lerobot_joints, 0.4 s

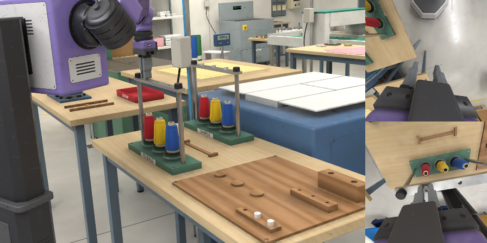R joints 134 -12 34 84 -3 -63 87, 496 23 281, -1 0 -100, -42 -91 0, 14. L joints 117 89 79 132 -34 -127 -56, 360 330 361, 0 0 -100, -58 81 0, 41. Torso joints 839. Base. Camera -784 -1088 534, 77 58 -25, 59 -81 -6
{"right_j1.pos": 134.4, "right_j2.pos": -11.7, "right_j3.pos": 34.2, "right_j4.pos": 83.7, "right_j5.pos": -3.2, "right_j6.pos": -63.1, "right_j7.pos": 86.8, "right_grip.pos": 15, "left_j1.pos": 116.7, "left_j2.pos": 89.1, "left_j3.pos": 79.3, "left_j4.pos": 131.7, "left_j5.pos": -34.1, "left_j6.pos": -126.6, "left_j7.pos": -55.8, "left_grip.pos": 44, "t1.pos": 838.8, "forward.pos": 0.0, "left.pos": 0.0, "turn_left.pos": 0.0}

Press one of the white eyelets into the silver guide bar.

{"right_j1.pos": 133.0, "right_j2.pos": -12.4, "right_j3.pos": 33.5, "right_j4.pos": 83.2, "right_j5.pos": -3.7, "right_j6.pos": -62.0, "right_j7.pos": 86.4, "right_grip.pos": 0, "left_j1.pos": 116.6, "left_j2.pos": 88.8, "left_j3.pos": 79.3, "left_j4.pos": 131.4, "left_j5.pos": -34.3, "left_j6.pos": -126.4, "left_j7.pos": -56.0, "left_grip.pos": 44, "t1.pos": 838.8, "forward.pos": -0.2, "left.pos": 0.0, "turn_left.pos": 0.0}
